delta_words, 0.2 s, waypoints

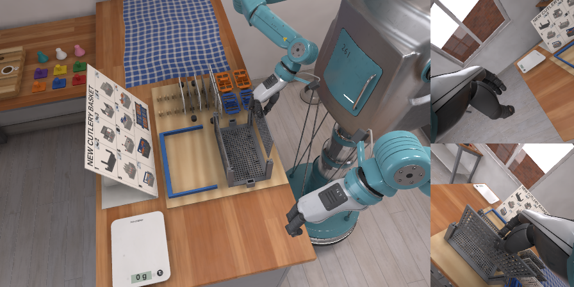R 107 809 657, -6 100 -5, -93 -8 -36, 0, tips 14 39 125, 20 54 125, 2 51 124. L 155 634 239, 0 100 0, 95 0 33, 40, tips 15 -19 124, 21 -74 125, 4 -74 125. Base. Camera 1027, -4 83 56, 100 5 0

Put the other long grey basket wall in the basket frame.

R left 1 down 2 near 2 tipnear 1 tipright 2t499521492i500488495m503490494 L close 1t500500500i500500500m500500500
